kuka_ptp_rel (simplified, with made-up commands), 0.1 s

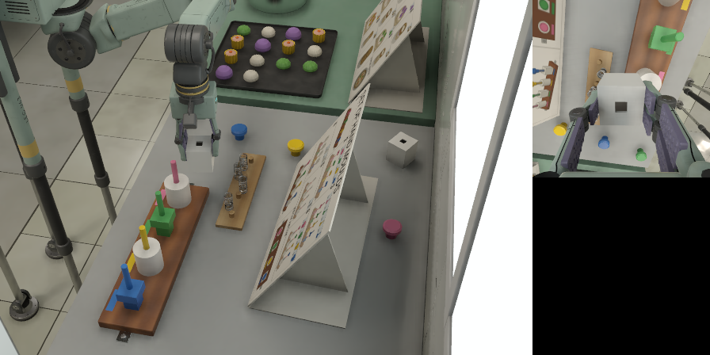R joints -15 109 75 96 69 102 -6, 621 -288 190, 0 0 -100, -98 -19 0, 49. Torso joints 606. Base. Camera 992 -1255 1081, -17 70 -69, 98 21 -2

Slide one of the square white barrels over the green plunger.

PTP_REL {A1 2.85, A2 0.56, A3 0.21, A4 -0.72, A5 -0.21, A6 -0.10, A7 -0.08}
GRIP(43.2)
